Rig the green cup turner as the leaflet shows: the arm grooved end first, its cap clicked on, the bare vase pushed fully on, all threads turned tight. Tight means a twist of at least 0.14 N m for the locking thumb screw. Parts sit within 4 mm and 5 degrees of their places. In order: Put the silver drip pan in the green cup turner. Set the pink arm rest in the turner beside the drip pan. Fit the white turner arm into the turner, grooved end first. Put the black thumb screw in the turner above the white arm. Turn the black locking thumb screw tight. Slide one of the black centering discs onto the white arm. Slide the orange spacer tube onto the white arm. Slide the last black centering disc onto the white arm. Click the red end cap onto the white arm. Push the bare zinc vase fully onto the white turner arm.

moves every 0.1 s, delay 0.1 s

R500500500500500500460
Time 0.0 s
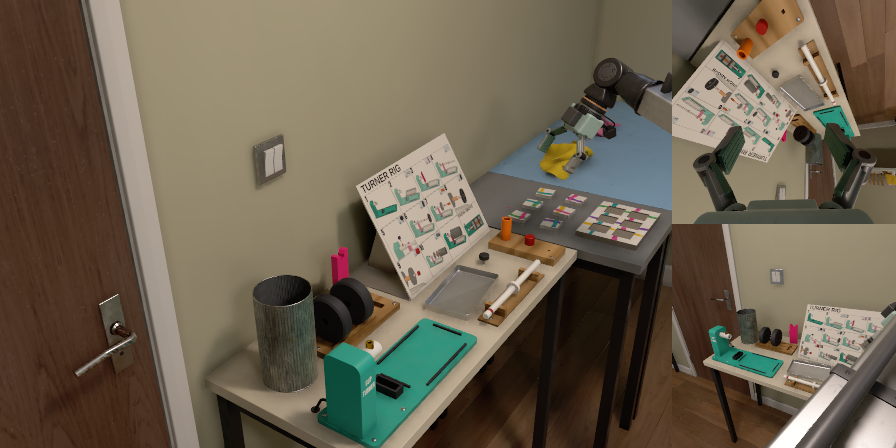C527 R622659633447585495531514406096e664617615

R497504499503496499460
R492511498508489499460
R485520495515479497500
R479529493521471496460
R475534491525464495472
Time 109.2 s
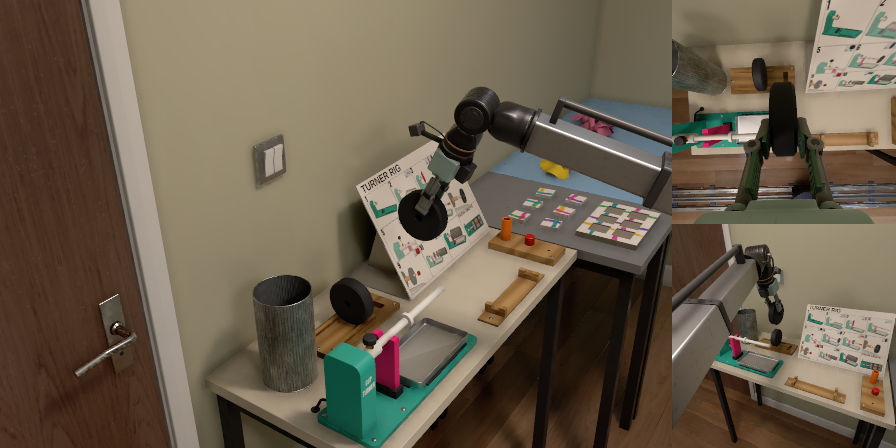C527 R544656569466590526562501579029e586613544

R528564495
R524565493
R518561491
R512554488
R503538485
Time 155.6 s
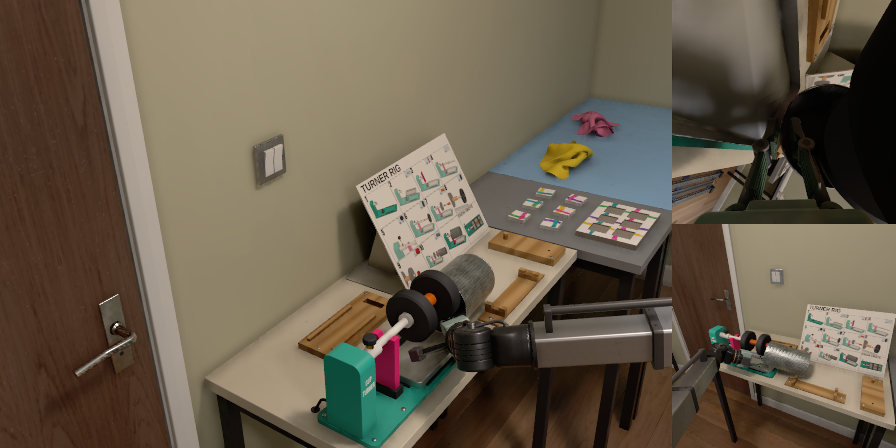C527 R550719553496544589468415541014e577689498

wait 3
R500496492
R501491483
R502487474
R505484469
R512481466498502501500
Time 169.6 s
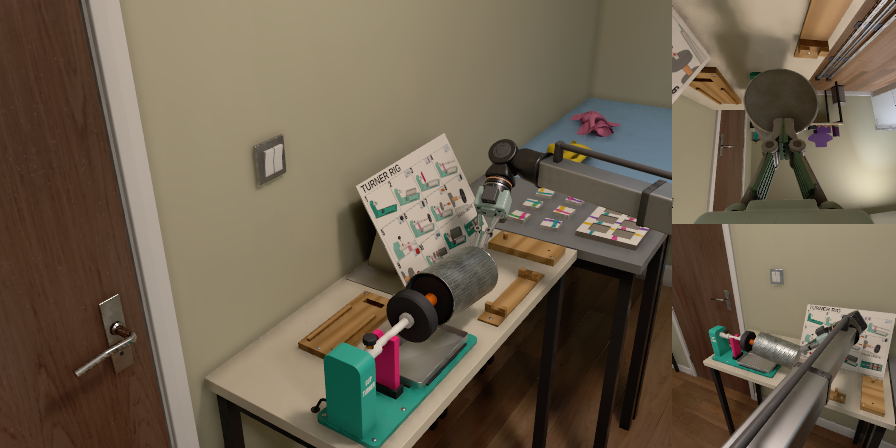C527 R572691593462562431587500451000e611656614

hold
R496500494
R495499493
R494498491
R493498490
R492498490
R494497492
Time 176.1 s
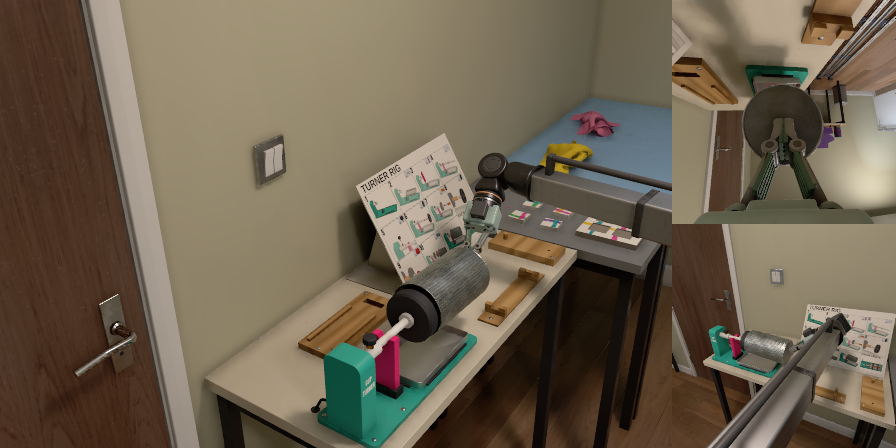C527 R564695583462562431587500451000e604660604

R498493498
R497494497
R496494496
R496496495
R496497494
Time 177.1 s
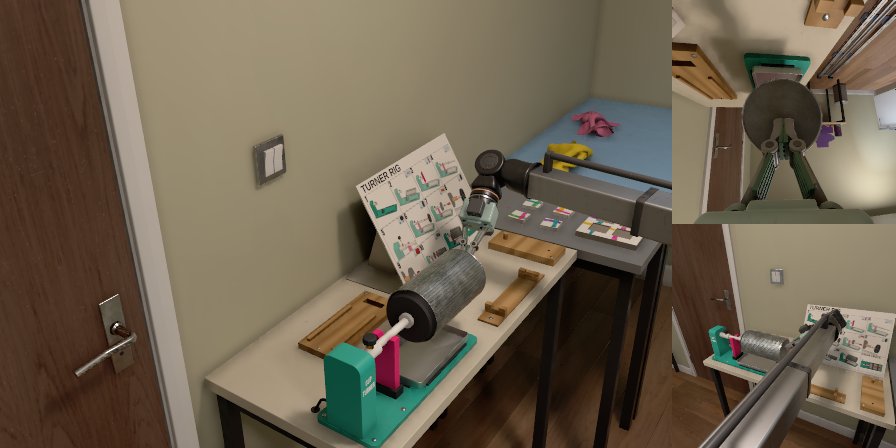C527 R561692579462562431587500452000e601657602

hold
hold
hold
R493500491500503500500
R486500481500507500500
R478500471500511500500
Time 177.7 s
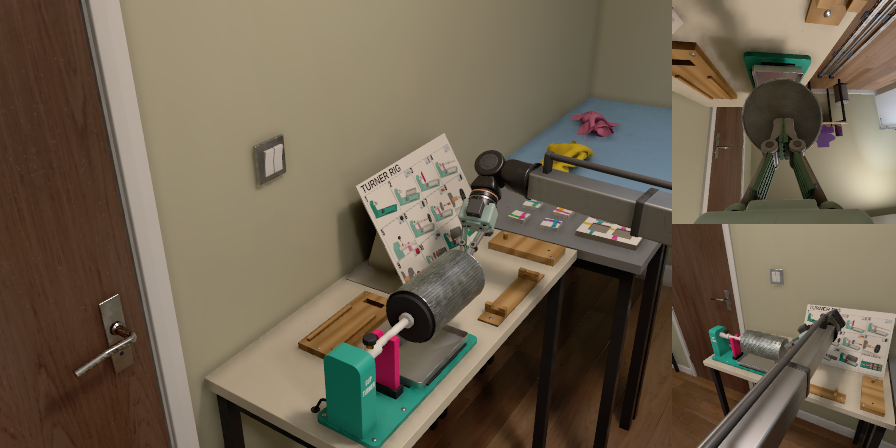C527 R560692577460562432586500449000e601657599

R476500467500512500500
R478500471500510500500
R482499476500508500500
R486499483
R491499488
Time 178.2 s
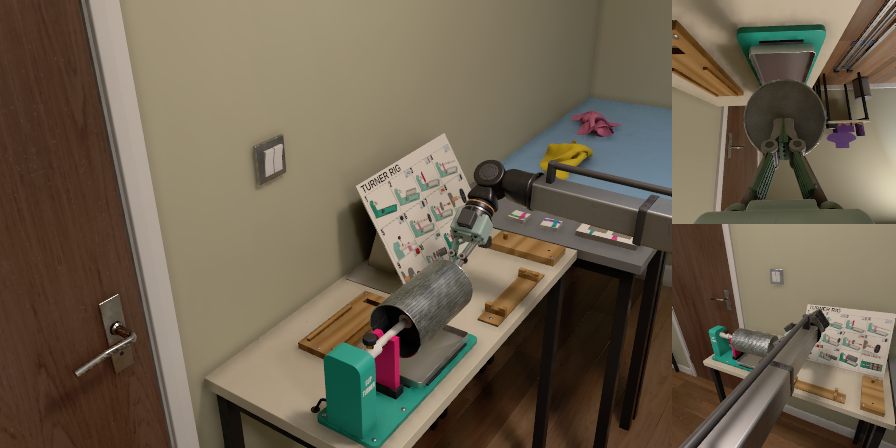C527 R552692566452562438579500439000e599657586

R495500493
hold
hold
R505498506500500501540
R512495515500501500540
R523489526501504499540
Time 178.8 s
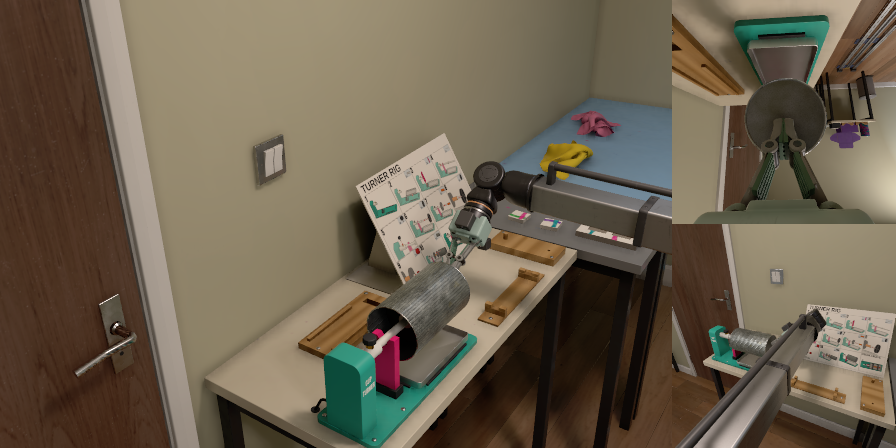C527 R552691566451562439578500438000e599657586

R532484533502509497540
R536480531504517495540
R535477525506523493540
R531477518507526492540
R526480513506525492500
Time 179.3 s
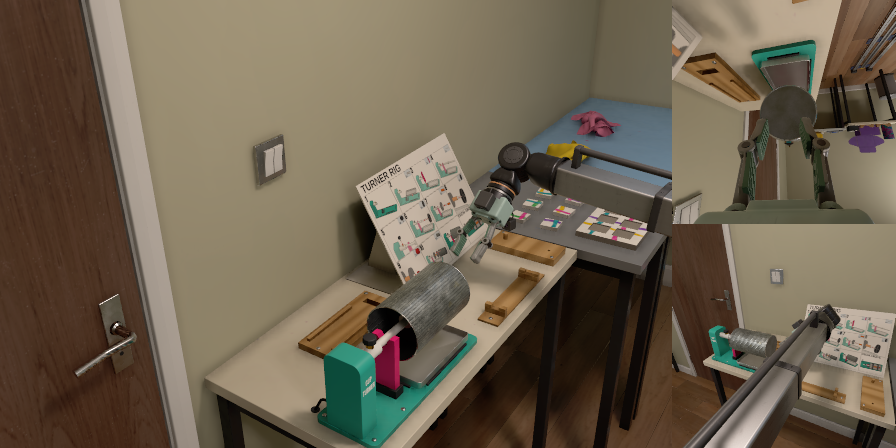C527 R564684577444568454563499422051e615647587

R519484509505520494500
R513489506504515496500
R507493503
R503497501501505499500
hold
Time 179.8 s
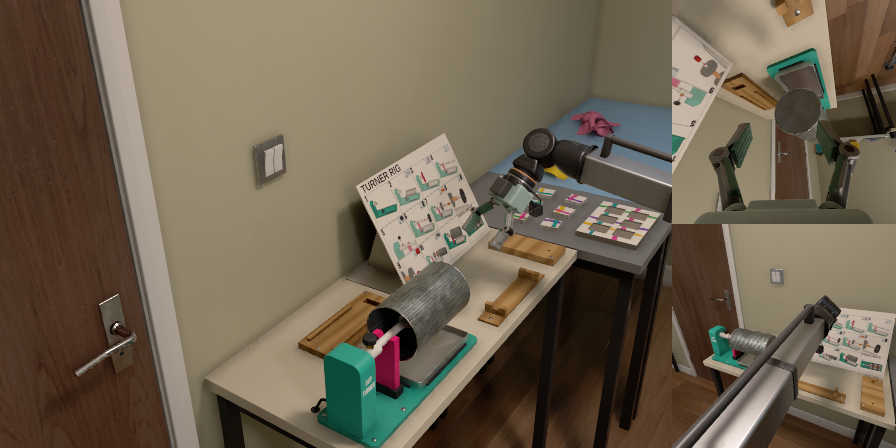C527 R570679580440574469546500411080e622640581

hold
R500500500
hold
hold
hold
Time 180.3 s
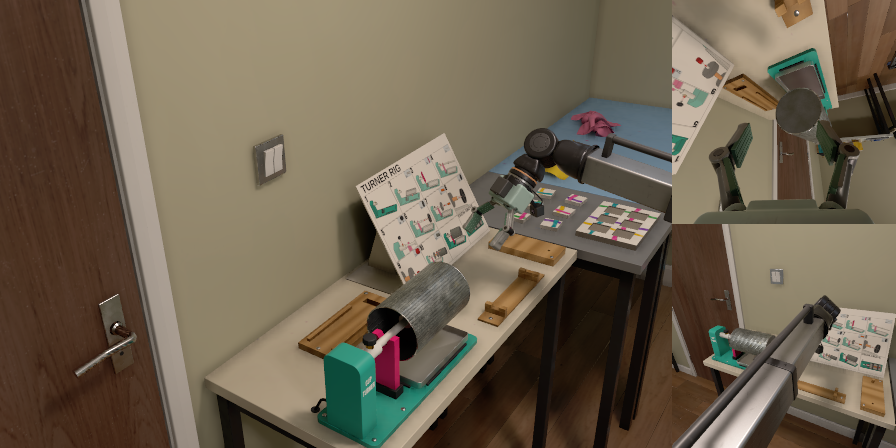C527 R570679580440574470545500411080e623640581

hold
hold
hold
hold
hold
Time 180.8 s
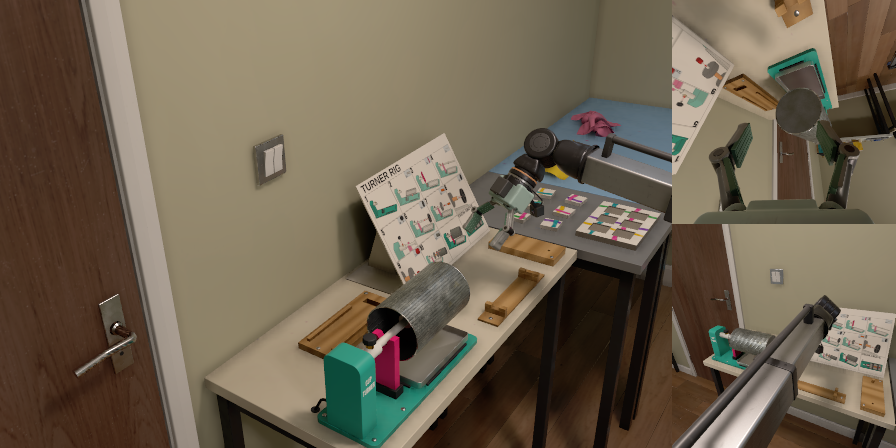C527 R570679580440574470545500411080e623640581

done
